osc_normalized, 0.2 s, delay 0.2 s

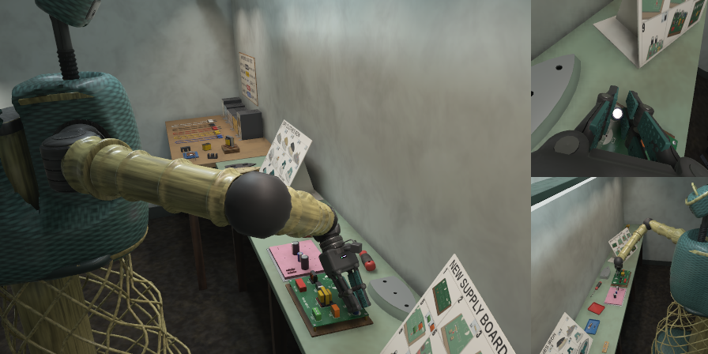R 704 -361 59, 21 -61 -77, -95 -33 0, 16. Camera 344 -1323 778, 14 93 -34, 98 -18 -7

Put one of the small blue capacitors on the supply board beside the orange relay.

[0.000, 0.000, 0.000, 0.000, 0.000, 0.000, 0.44]
